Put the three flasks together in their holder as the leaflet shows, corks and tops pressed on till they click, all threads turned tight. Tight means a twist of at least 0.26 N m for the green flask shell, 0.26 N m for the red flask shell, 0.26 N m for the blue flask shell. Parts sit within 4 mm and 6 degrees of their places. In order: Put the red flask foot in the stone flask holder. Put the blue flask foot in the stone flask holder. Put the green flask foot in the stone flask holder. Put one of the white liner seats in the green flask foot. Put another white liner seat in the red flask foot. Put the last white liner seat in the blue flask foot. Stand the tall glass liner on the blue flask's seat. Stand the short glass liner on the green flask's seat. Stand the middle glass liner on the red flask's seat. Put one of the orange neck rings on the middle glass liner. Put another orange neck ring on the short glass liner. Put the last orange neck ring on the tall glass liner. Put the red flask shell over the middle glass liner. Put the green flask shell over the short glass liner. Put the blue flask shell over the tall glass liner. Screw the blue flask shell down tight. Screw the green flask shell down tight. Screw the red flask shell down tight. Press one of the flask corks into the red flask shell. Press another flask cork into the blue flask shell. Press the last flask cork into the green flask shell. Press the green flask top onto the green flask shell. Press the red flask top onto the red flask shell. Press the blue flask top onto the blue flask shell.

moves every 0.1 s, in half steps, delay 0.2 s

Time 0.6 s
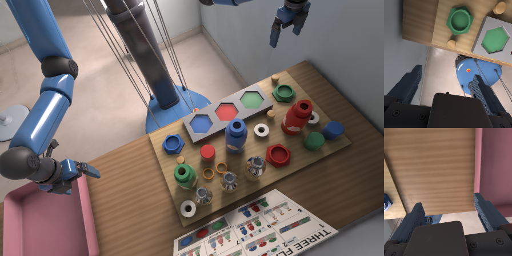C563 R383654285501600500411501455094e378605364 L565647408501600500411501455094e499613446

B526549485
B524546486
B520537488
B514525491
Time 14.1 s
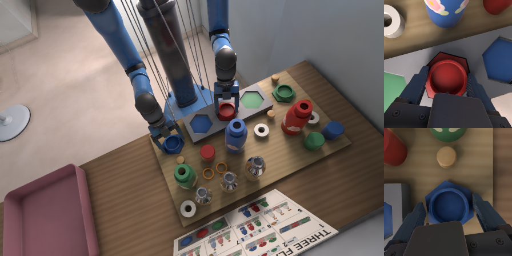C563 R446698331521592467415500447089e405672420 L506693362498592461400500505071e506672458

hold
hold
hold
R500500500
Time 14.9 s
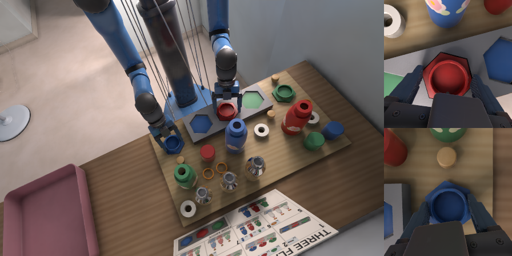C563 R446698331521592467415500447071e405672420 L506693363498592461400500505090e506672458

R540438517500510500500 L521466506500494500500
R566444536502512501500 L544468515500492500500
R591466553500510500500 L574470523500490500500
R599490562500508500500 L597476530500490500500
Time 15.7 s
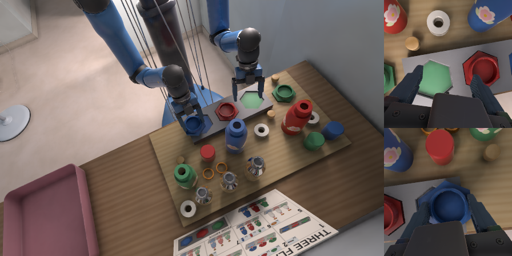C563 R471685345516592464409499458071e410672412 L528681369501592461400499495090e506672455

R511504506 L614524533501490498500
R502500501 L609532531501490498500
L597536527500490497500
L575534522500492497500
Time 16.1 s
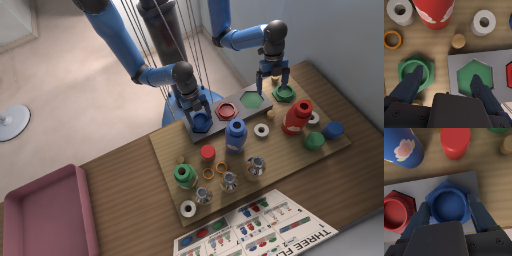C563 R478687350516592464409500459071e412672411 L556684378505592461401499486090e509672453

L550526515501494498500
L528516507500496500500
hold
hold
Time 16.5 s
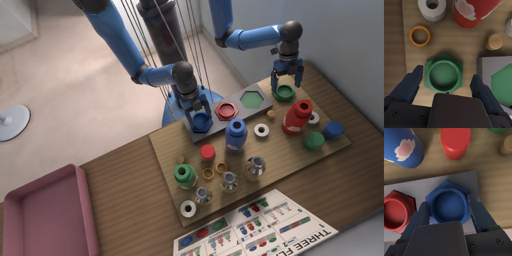C563 R478687350516592464409500459071e412672411 L571691382507592461402500481090e512672452

hold
hold
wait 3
R497506500 L500510500
R496514502 L499520502501498498500
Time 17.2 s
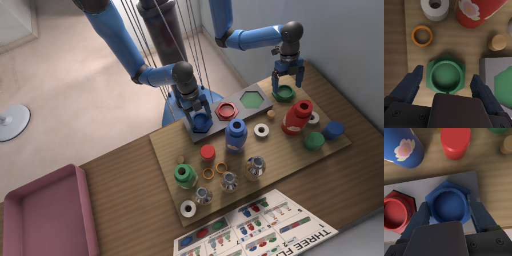C563 R478687350516592464409500459071e412672411 L571691382507592461402500481090e512672452

R496516502 L499524502
R499516502 L500524500500500500500
R500516500 L500520500
R500512500 L500514500
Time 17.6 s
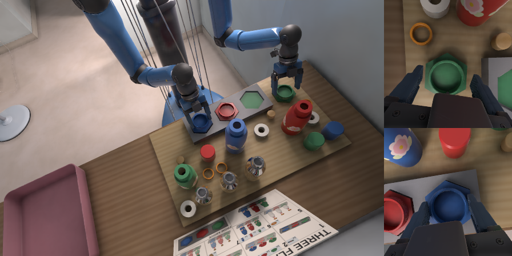C563 R478690350516592464409500459071e410672412 L571695382508592462402500480090e511672453

R499508502 L500508500
R500504500
R500502500
hold
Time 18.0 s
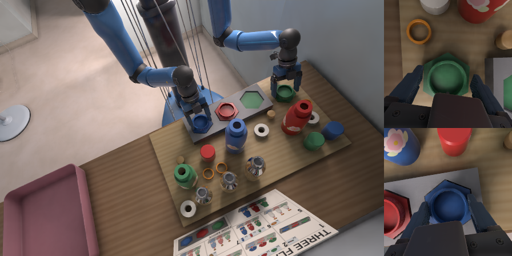C563 R478692350516592464409500459071e409672413 L571698382508592462402500480090e510672454

R500502500500500500500
hold
R500502500500500500518 L500498500500500500474
hold
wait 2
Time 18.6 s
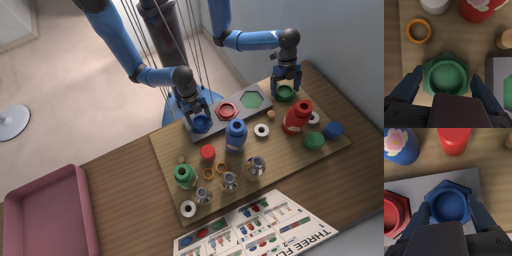C563 R478693350516592464409500459071e409672413 L571698382508592462402500480090e510672454

hold
hold
R500496500
R500480500
R503464500
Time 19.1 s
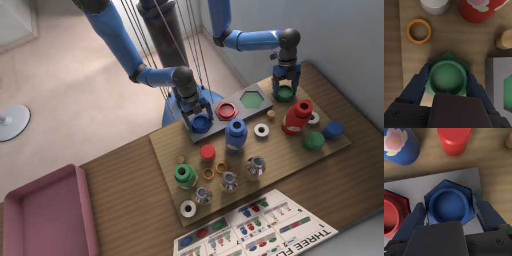C563 R478693350516592464409500459089e409672413 L571698382508592462402500480071e510672454

R517462504
R538466507499498502487
R572474512502496501500
R602480513504496501500
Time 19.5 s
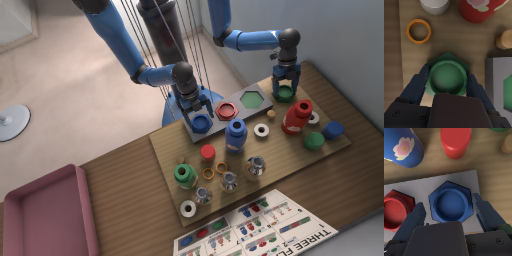C563 R479687350516592464409500459089e412672411 L571698382508592462402500480071e510672454

R620484514506492502500
R628488511507488503500 L500496500
R630494505511482506500 L498480499500498500500
R629500493515476507500 L491460498
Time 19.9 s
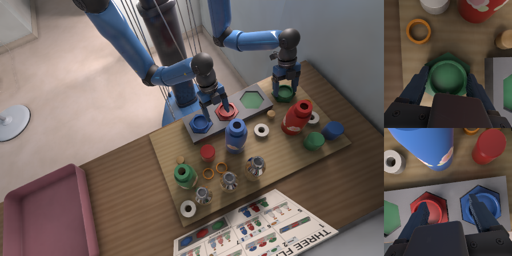C563 R500682353516593467410500456076e429669404 L571698382508592462402500480071e510672454

R619512473515466507500 L468442492500496500500
R606526455512456507500 L441436483500494500500
R579540443509452508500 L411454480500494500500
R551548441508452506500 L388478479499494502500
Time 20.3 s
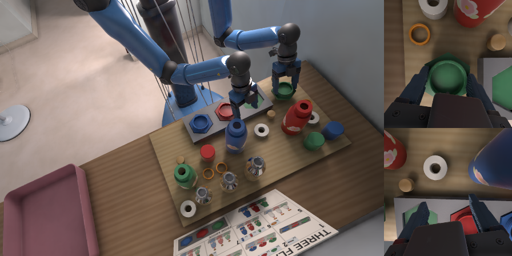C563 R528683351515596479420499440076e452657394 L568690381509592462402501478071e511672453

R525540453506460502500 L384500481499496502500
R508526471502470501500 L397514484499498502500
R500516487500484500500 L423516487499498502500
R500506497 L451512491
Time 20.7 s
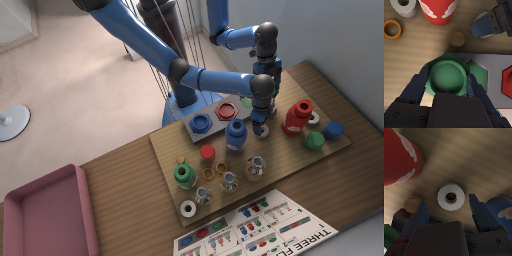C563 R540691341514598489442500419076e462646384 L550684377511592462403501474071e505672458

R500502500 L477506497
R500500500500500500500
hold
L500500500
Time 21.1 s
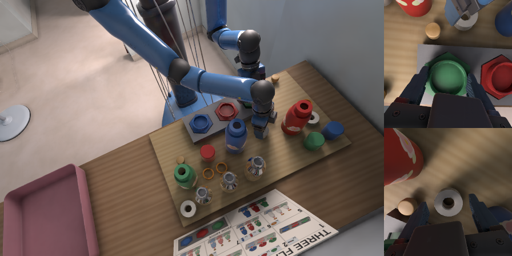C563 R541693339515598491450500413076e463645383 L535687375511592462404500473071e504672463

hold
hold
R500506500 L501506498
R500514500 L503514497501500498500
R499518502 L501516498
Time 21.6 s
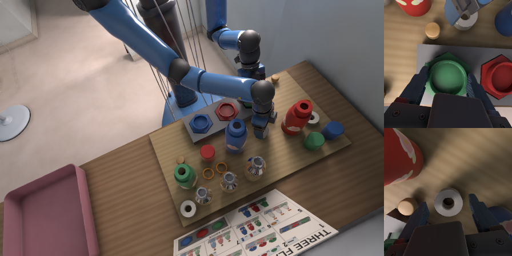C563 R541694339515598491450500413076e463645383 L535687375511592462404500473071e504672463

R499518502 L500516500
R500514500500498500500 L499514502
R500510500 L499512502
L500510500
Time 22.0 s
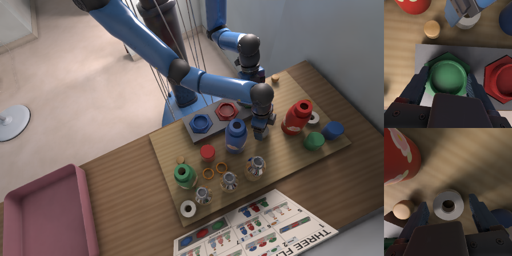C563 R541698339515598491450500413076e462646383 L535691374511592462404501473071e503672464

L500506500
R500500500
hold
hold
hold
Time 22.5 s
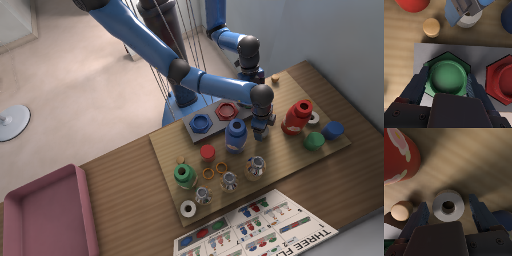C563 R541699339515598491451500413076e462646383 L535693374511592462404501473071e503672465

R500500500500500500478 L500502500500500500519
hold
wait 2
R500498500
hold
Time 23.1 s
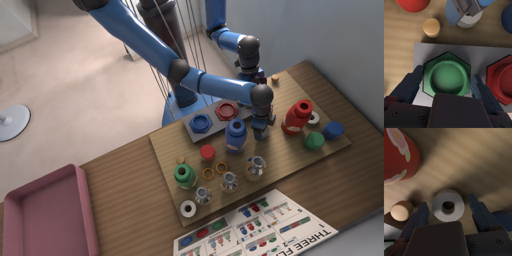C563 R541699339515598491451500413075e462646383 L535693374511592462404501473090e503672465

hold
hold
L500492500
L500474500
L506462502500504500500
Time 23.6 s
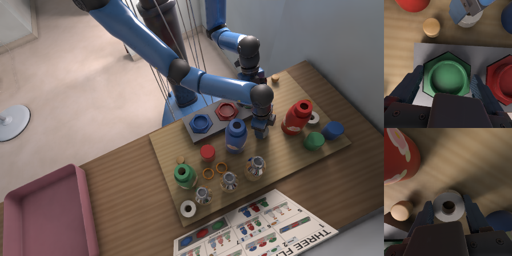C563 R541699339515598491451500413057e462646383 L535693375511592462404500473090e503672465

L518464507500512500500
L542470508500524500482
L570476505500538500500
L591488489500548500500
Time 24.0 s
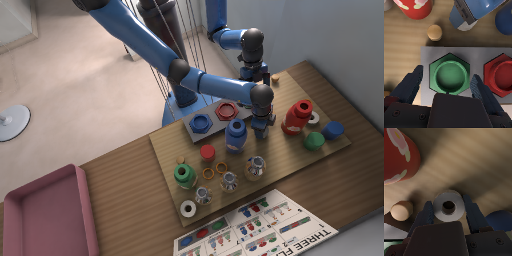C563 R541699339515598491451500413057e462646383 L538686375508592462402500480090e504672461

L602504469502552501500
R500492503 L604516451501552498500
R499478507500496500500 L600522440500546497500
R497458523500492500500 L595524433500542497500
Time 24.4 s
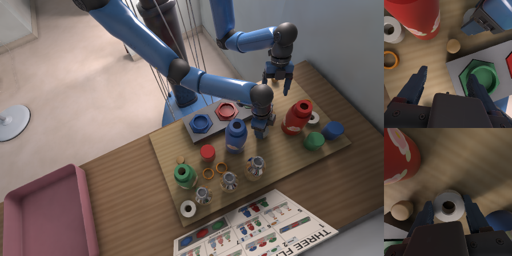C563 R540698339515598491451500413057e462646383 L558684371493592461401499516071e514671448

R495440547500490500500 L591524429501538498500
R492436573500486500500 L581522432500532500500
R489440596502484501500 L570520438498528499500
R486458610502482501500 L553514453500524497500
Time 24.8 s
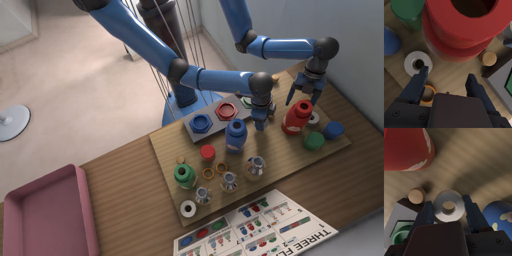C563 R540688346516598492456500410057e461648386 L579690357481592466411499546072e533664431

R485486611500484500500 L531508471500518497500
R486506594500488500500 L514506486500510497500
R488510565502490501500 L503502493
R492508535
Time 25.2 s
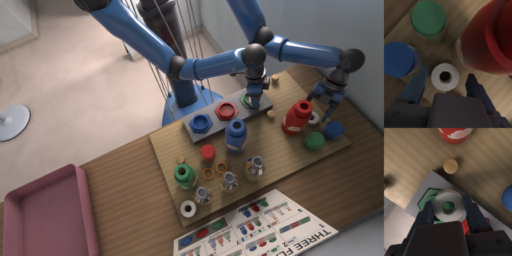C563 R537682369517598494468500405057e458654396 L589693348476592469420499560072e545654420

R497504513 L498500499
L500502500500500500500
L500500500
hold
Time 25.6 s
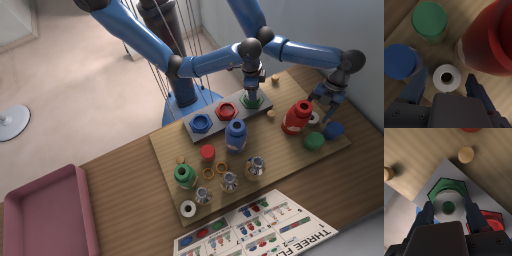C563 R536683376517598495471500404057e456656400 L589693348477592469420500560072e546653420

hold
hold
R499500502
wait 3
R498506499 L499506502
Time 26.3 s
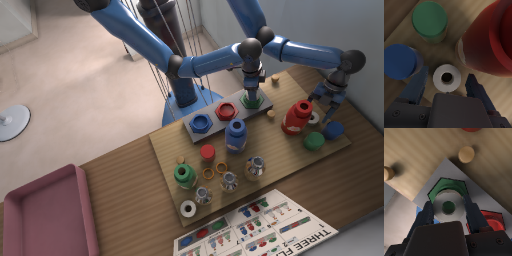C563 R536683376517598495471500404057e456656400 L590693348477592469420500560072e546653420

R498514499 L497514503
R497520500 L499518502
R500520500 L500518500
R500518500498500499500 L499516502
R500514500 L499512502
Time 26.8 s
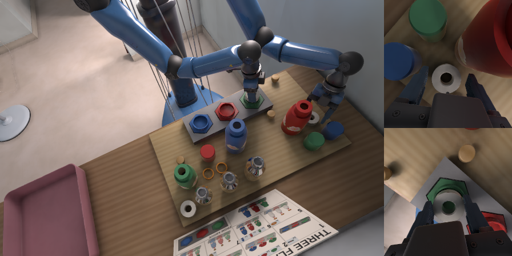C563 R536685376517599495471500404057e455657400 L589695348476592469420500560072e545654420

R499510502
hold
R500502500
R500500500
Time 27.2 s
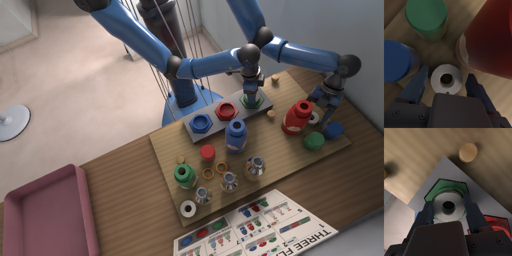C563 R536689376517598495471500404057e453658401 L589698348476592469420500560072e545654420

hold
hold
R500500500500500500520 L498500499500500500482
hold
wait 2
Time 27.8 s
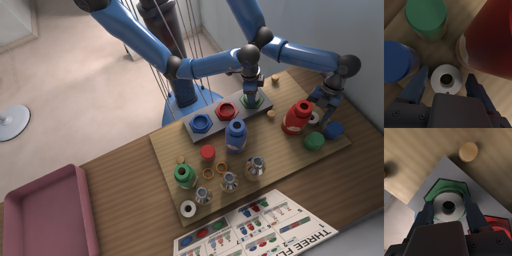C563 R536690376517598495471500404057e453658401 L589698348477592469420500560072e545654420

hold
hold
R500496500 L502496501
R500478500498498499500 L500482503499496502500
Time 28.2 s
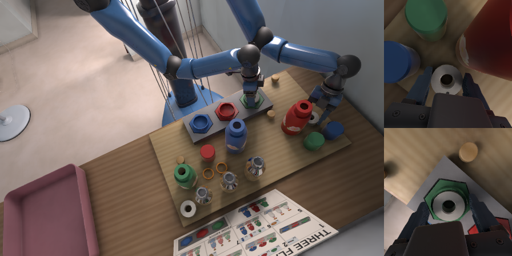C563 R536690375517598495471500404077e453658401 L589698348477592469420500560058e545654420

R501456496498496493500 L501464506496490502500
R503432477497494485500 L504444524489484507500
R504412454493494477500 L504428542480478512500
R500406430491494470500 L490418556472476516500
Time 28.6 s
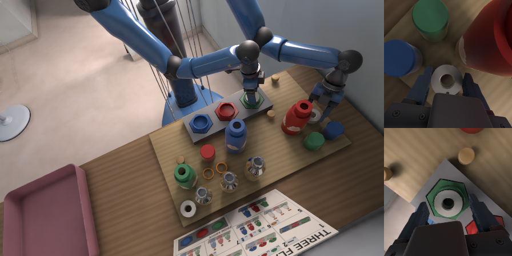C563 R536685375519598494472500404077e454657400 L589694348477592467418500557058e545655421

R495412411491492467500 L471416564469474516500
R485422398492492465500 L443426557470476515500
R476434393494494467500 L420440546474478513500
R463444390494496469500 L399456529480480509500
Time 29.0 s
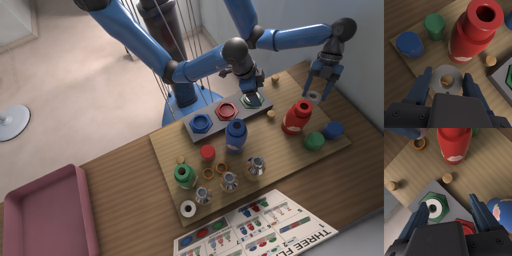C563 R536666361540591491477500403077e452657394 L587677360477581446409501541058e541661433

R456450390493496471500 L389472516487482507500
R447458393494494475500 L384486507495484503500
R441462395496494479500 L382494500500486500500
R434466398497496482500 L383504493506488499500
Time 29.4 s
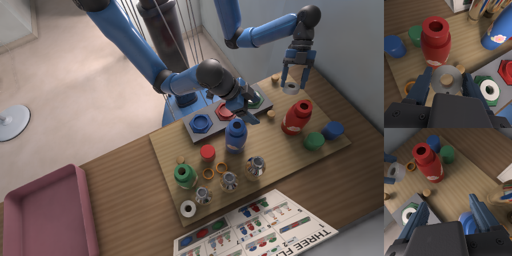C563 R527651334563577489482500402077e445657383 L564667367483570431403500524058e523670445

R428468401497496485500 L385510489511488499500
R423470404499496492500 L388516489514488499500
R419470406500496497500 L389522488517490498500
R414474410499496502500 L393528486523490498500
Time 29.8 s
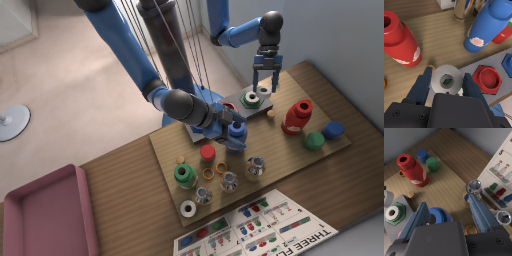C563 R512644312572568490486500401077e437655371 L538668366491574434401500514058e507672455

R411476413501496506500 L398534487527490499500
R408478413501496511500 L408538490528490500500
R405484413502496517500 L422540491528492500500
R406500419501496524500 L448536494523494500500
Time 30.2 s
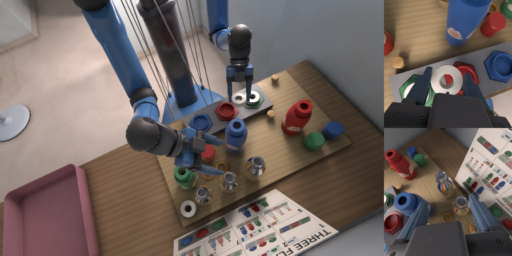C563 R496639294572569492489500401077e430647357 L518674363497583445400501507058e505672458

R409518424502496530500 L473528499516496500500
R425548437502496530500 L490516502507498501500
R442578451500498528500
R459606465500498526500
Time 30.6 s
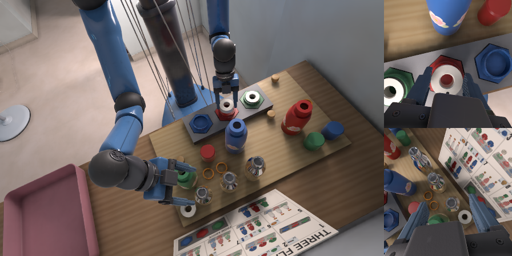C563 R473640274558582496494500400077e424635344 L506682362500592461400501501058e506672452

R473622476499498520500 L500498500
R484630485500500516500
R492628491500500510500
R497618497499500507500
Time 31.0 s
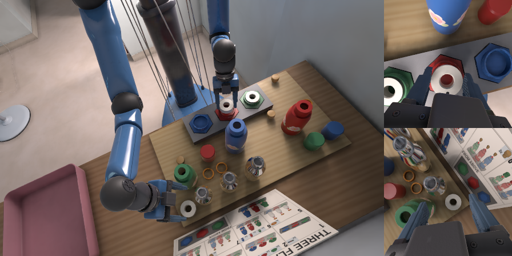C563 R464664267544590498496500400077e422633342 L506682362500592461400500501058e506672452

R500604500
R502578501497500503500
R502554501
R502526501
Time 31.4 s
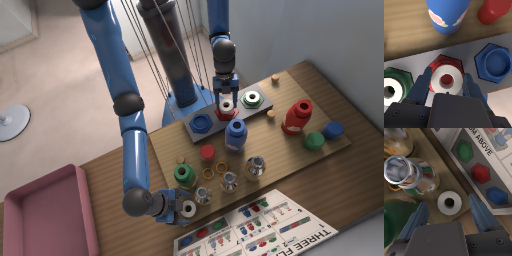C563 R463688266540592499496501400077e422636344 L506682362500592461400500501058e506672452

R499508502
hold
hold
hold
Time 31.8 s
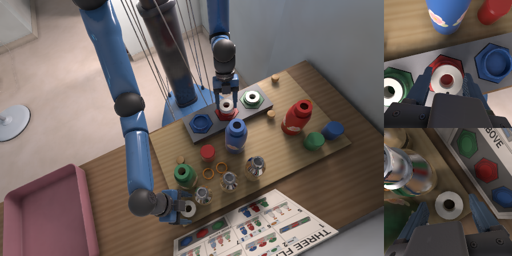C563 R463693266539592498496500400077e422637345 L506682362500592461400500501058e506672452

hold
R503498500
hold
hold
R500500500
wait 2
R500506500 L501508498502500501500
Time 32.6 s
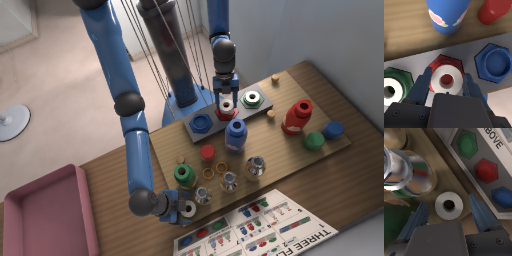C563 R464693266539592498496500400077e423637345 L506682362500592461400500501058e506672452

R502514501 L501516498
R502518501 L501520498
R500518503 L502520501
R499514502 L502518501
